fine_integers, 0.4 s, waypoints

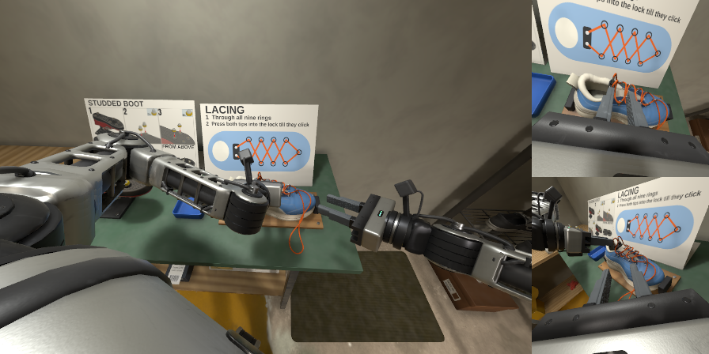R 408 33 185, 20 94 -28, 97 -22 -6, 34. L 407 213 168, 77 31 -56, 38 -92 1, 22. Base. Head 28 45. Camera 112 39 531, 62 34 -70, 48 -88 0
40762,3288,18460,-16168,-12319,-11499,3398,40732,21330,16820,-25737,-5195,-13779,2235,0,0,0,4974,7796

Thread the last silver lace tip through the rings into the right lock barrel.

41314,174,19060,-16252,-12349,-11392,3798,39195,19130,19220,-28587,-6430,-7559,4035,0,2,0,4943,7787
